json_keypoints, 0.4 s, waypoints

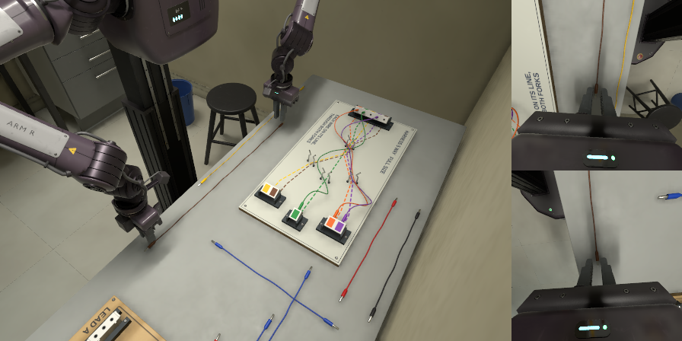R 249 -370 51, 0 0 -100, 100 -4 0, 15. L 272 219 53, 0 0 -100, -100 4 0, 14. Base. Camera 735 -578 772, -39 55 -74, 82 57 -1
{"right": {"points": [248.6, -370.1, 171.1, 231.1, -369.1, 51.1, 266.1, -370.5, 51.1]}, "left": {"points": [271.8, 219.1, 172.5, 254.5, 219.7, 52.6, 288.6, 218.4, 52.5]}, "base": [0.0, 0.0, 0.000]}

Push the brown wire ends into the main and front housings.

{"right": {"points": [249.8, -368.2, 130.5, 232.3, -367.2, 10.5, 267.3, -368.6, 10.5]}, "left": {"points": [272.1, 225.9, 130.7, 254.7, 226.6, 10.8, 288.8, 225.3, 10.7]}, "base": [-0.2, 0.1, 0.000]}
